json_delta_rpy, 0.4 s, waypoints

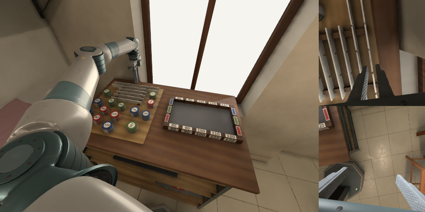R 473 -339 283, 0 0 -100, 0 -100 0, 128. L 691 648 73, 0 0 -100, 93 36 0, 20. Base. Head 35 43. Camera 123 47 578, 59 41 -69, 57 -82 0

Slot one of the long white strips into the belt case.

{"right": {"position": {"x": -0.4, "y": 0.9, "z": 0.5}, "rotation": {"roll": 0.0, "pitch": -0.1, "yaw": 0.0}}, "left": {"position": {"x": -6.2, "y": 13.3, "z": -34.0}, "rotation": {"roll": -0.1, "pitch": -0.1, "yaw": -0.4}}, "base": {"forward": -0.6, "left": -0.3, "turn_left": 0.0}}
